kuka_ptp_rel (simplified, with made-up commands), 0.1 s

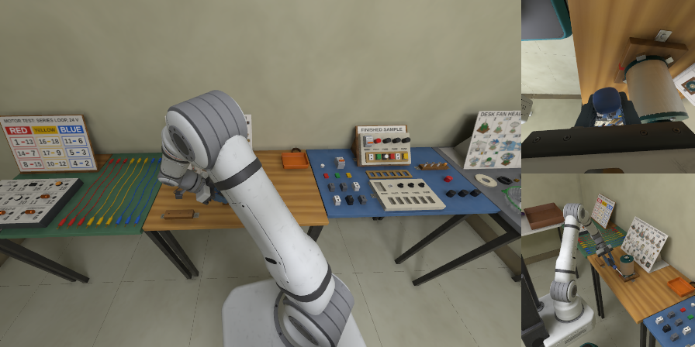R joints -38 35 106 -35 68 -34, 482 177 119, 4 -64 -77, 100 6 0, 33. Torso joints 477. Base. Camera 3 133 710, 69 -15 -71, -21 -98 0

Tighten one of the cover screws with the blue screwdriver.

PTP_REL {A1 1.71, A2 -3.34, A3 0.35, A4 2.82, A5 -1.21, A6 -3.92}
GRIP(0.3)
